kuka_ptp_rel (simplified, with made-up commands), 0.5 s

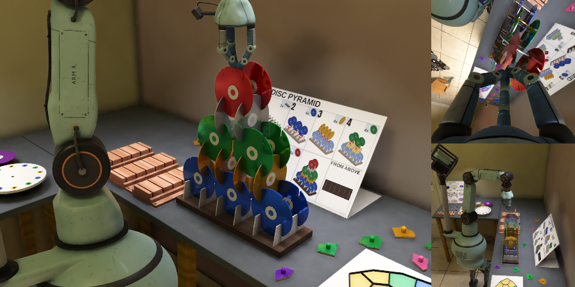R joints 103 0 88 8 93 -25, -57 -373 433, -2 -1 -100, 21 -98 1, 0, tips 0 -1 143, 6 8 147, -6 8 148. Torso joints 257. Base. Camera -989 231 687, 79 -47 -38, -51 -86 1

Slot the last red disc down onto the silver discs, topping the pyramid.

PTP_REL {A1 1.06, A2 0.61, A3 -6.08, A4 0.07, A5 5.47, A6 -0.29}
SET_thumb({thumb_x 0.0, thumb_y -7.0, thumb_z 1.8})
SET_index({index_x 9.2, index_y 7.0, index_z 4.5})
SET_middle({middle_x -11.3, middle_y 7.9, middle_z 4.9})
